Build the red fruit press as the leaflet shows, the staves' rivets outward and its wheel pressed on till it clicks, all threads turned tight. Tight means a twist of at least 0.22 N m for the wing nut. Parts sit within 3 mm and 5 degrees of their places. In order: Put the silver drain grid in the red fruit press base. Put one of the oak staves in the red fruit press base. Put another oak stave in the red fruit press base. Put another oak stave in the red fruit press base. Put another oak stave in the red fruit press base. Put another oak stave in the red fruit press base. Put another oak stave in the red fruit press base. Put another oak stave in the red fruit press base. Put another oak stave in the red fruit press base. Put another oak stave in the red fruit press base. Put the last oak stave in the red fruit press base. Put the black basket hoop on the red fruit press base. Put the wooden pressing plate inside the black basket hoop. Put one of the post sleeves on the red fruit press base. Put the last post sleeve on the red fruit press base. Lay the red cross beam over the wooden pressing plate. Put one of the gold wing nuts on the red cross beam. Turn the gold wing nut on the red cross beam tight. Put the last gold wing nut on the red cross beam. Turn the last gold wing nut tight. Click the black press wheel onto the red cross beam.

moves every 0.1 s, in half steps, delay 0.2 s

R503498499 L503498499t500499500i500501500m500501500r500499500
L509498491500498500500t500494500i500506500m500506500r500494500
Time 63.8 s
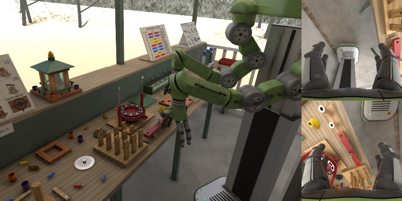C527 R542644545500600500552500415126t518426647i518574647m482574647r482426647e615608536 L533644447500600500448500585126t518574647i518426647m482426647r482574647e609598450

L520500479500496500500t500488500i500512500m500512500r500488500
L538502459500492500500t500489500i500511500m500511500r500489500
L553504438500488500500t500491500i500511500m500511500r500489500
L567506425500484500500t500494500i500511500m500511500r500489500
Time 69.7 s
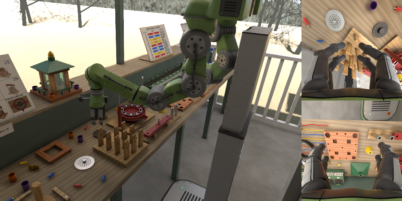C527 R570644613500600500448500414126t518426647i518574647m482574647r482426647e596608545 L440651481500600500496500600031t518524647i518477646m482477646r482523646e513609466

hold
hold
hold
hold
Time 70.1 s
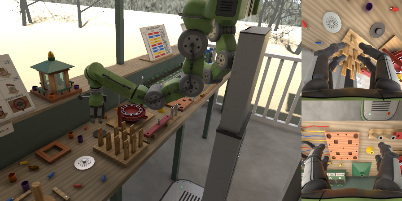C527 R571644613500600500447500415126t518426647i518574647m482574647r482426647e595608545 L439651483500600500498500600031t518524647i518477646m482477646r482523646e512608467

R513502509500504500500t500502500i500499500m500499500r500501500 L494506486500498500500
R528502519500510500500t500507500i500493500m500493500r500507500 L488514467500494500500
R549502531500518500500t500512500i500488500m500488500r500512500 L481528442500488500500
R569504541500524500500t500511500i500489500m500489500r500511500e499490520 L474540425500484500500
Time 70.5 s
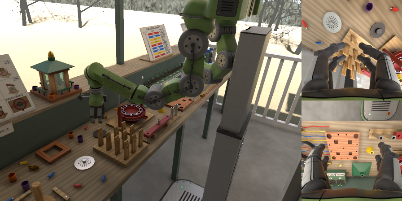C527 R573645615500600500445500416126t518428647i518573647m482573647r482427647e595608546 L438652482500600500496500600031t518524647i518477646m482477646r482523646e511609466

R587508546500530500500t500508499i500490499m500490499r500510499e501480523 L471558419499484502500
R599508548501534498500t500505500i500489500m500489500r500511500e505484530 L470576423499486502500e493516487
R605508544503538499500t500505500i500489500m500489500r500511500 L477594436499488502500
R611508538503538499500t500506500i500488500m500488500r500512500 L482602452499490502500
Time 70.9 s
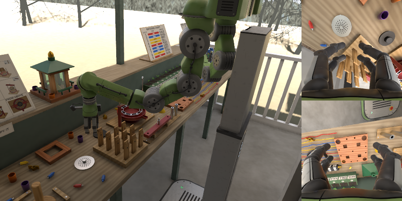C527 R588646623499600499431499428100t518441647i518558647m482558647r482442647e595605551 L432662467501600500486500599031t518524647i518477646m482477646r482523646e507612461

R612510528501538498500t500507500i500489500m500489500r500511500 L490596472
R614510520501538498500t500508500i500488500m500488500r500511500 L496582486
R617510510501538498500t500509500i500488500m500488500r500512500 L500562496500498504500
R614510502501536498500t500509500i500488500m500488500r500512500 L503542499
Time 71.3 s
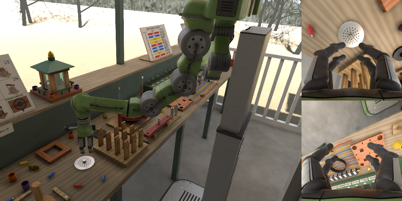C527 R610648630499600499414499450079t518449647i518544647m482544647r482456647e599606559 L429682458502600500480500598031t518524647i518477646m482477646r482523646e505614459

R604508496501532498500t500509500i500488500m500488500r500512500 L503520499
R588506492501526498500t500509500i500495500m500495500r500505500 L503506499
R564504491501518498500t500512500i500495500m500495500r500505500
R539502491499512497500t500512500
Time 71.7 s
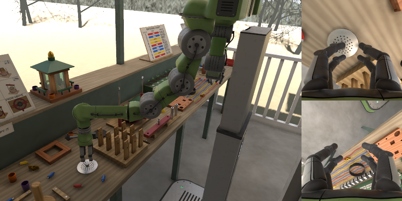C527 R631650631499600500405499470056t518459647i518531647m482531647r482469647e603607562 L429690458500600500479500598031t518524647i518477646m482477646r482523646e505615459

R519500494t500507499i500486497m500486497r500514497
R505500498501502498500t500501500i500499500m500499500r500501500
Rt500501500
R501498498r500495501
